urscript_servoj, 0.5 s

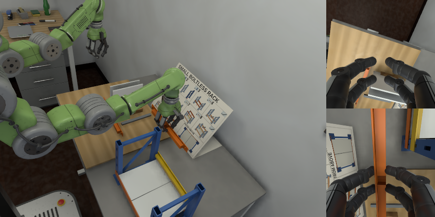R joints -7 22 50 31 137 124 -36, 632 -129 168, 5 0 -100, -100 0 -5, 12, tips 18 -14 145, 18 14 146, -18 14 146, -18 -14 145. L joints 27 11 65 42 107 163 -84, 521 418 249, 0 -1 -100, 96 28 0, 14, tips 18 15 147, 18 -15 147, -18 -15 147, -18 15 146. Torso joints 777. Base. Camera 176 -666 872, 46 60 -65, 85 -51 13
servoj([-0.1257, 0.3810, 0.8748, 0.5346, 2.3837, 2.1572, -0.6253]) # right
rq_move(231) # right
set_thumb([0.018, -0.014, 0.145]) # right
set_index([0.018, 0.014, 0.146]) # right
set_middle([-0.018, 0.014, 0.146]) # right
set_ring([-0.018, -0.014, 0.145]) # right
servoj([0.4691, 0.1859, 1.1346, 0.7386, 1.8678, 2.8461, -1.4605]) # left
rq_move(226) # left
set_thumb([0.018, 0.015, 0.147]) # left
set_index([0.018, -0.015, 0.147]) # left
set_middle([-0.018, -0.015, 0.147]) # left
set_ring([-0.018, 0.015, 0.146]) # left
set_torso([0.777])
set_base([0.000, 0.000, 0.0000])

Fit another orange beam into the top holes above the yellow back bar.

servoj([0.1073, 0.3012, 1.0542, 0.4950, 2.3348, 2.2498, -0.9131]) # right
rq_move(254) # right
set_thumb([0.018, 0.009, 0.134]) # right
set_index([0.018, -0.019, 0.127]) # right
set_middle([-0.018, -0.018, 0.128]) # right
set_ring([-0.018, 0.019, 0.127]) # right
servoj([0.4694, 0.1885, 1.1062, 0.7679, 1.8547, 2.8597, -1.4738]) # left
rq_move(228) # left
set_ring([-0.018, 0.015, 0.147]) # left
set_torso([0.781])
set_base([0.000, 0.000, 0.0001])
